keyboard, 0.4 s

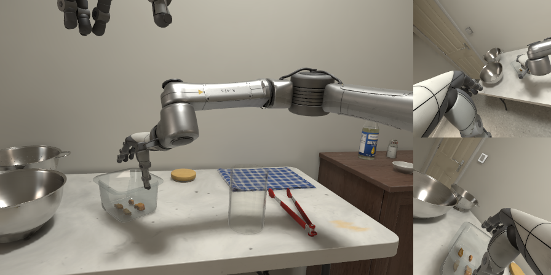R -189 265 723, -25 93 27, -65 -37 67, 104, tips 9 -10 133, 25 112 135, 7 113 135, -11 113 131. L -91 -55 336, 0 100 0, 83 0 -56, 104, tips 9 10 133, 25 -112 135, 6 -113 135, -11 -113 131. Camera 414, 1 22 97, 100 -3 0

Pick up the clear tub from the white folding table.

R> f9 s1 x7 thumb 1 5 1 index 0 -5 1 middle 0 -6 0 ring 0 -6 0
